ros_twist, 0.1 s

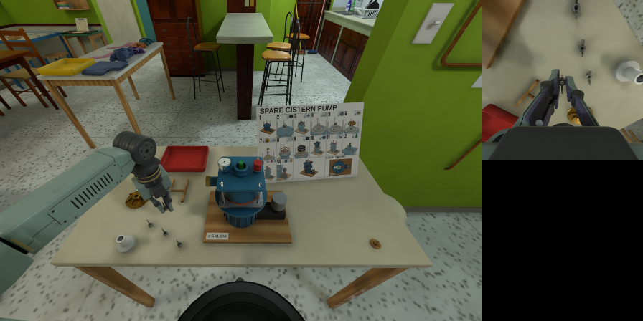R 583 250 66, 0 0 -100, -67 75 0, 11. Base. Head 0 43. Camera 239 0 592, 73 0 -68, 0 -100 0

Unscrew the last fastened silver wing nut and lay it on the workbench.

twist: {linear: {x: -0.007, y: 0.002, z: -0.100}, angular: {x: -0.04, y: -0.01, z: 0.15}}
gripper: {position: 0.006}
cmd_vel: {linear: {x: 0.000, y: 0.000}, angular: {z: 0.00}}
head: {pan: 0.00, tilt: 0.00}
